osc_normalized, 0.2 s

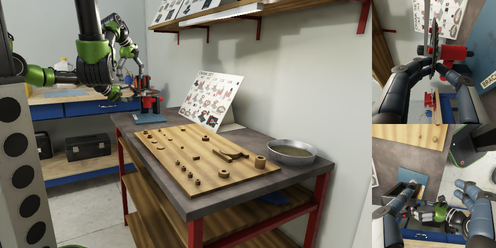R 466 -120 1111, 1 0 -100, -87 49 -1, 82, tips 0 -51 145, 12 48 146, -12 48 147. L 623 -43 1004, 80 -59 -9, -7 5 -100, 4, tips 0 10 145, 12 -11 146, -12 -11 146. Base. Camera -505 -705 1223, 91 29 -30, 31 -95 1

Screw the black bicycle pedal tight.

[0.089, 0.066, 0.004, -0.004, 0.001, 0.069, -0.25, 0.000, 0.007, 0.000, 0.000, 0.000, 0.000, 0.000, 0.000, 0.000, 0.000, 0.000, 0.000, 0.000, 0.000, 0.000, 1.00, 0.000, 0.000, 0.000, 0.000, 0.000, 0.000, 0.000, 0.000, 0.000, 0.000, 0.000, 0.000]
